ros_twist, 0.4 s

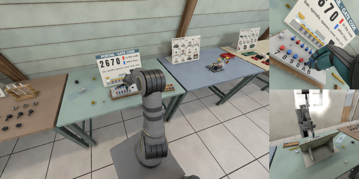R 544 -107 79, 0 -1 -100, 93 -37 0, 5, tips 13 30 104, 20 46 106, 6 49 106. Base. Camera 9 120 688, 59 -33 -74, -49 -87 0

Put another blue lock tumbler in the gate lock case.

twist: {linear: {x: 0.003, y: -0.001, z: -0.016}, angular: {x: 0.01, y: -0.04, z: 0.00}}
gripper: {position: 0.000}
thumb: {thumb_x: 0.000, thumb_y: 0.000, thumb_z: 0.000}
index: {index_x: 0.000, index_y: 0.000, index_z: 0.000}
middle: {middle_x: 0.000, middle_y: 0.000, middle_z: 0.000}
cmd_vel: {linear: {x: 0.000, y: 0.000}, angular: {z: 0.000}}
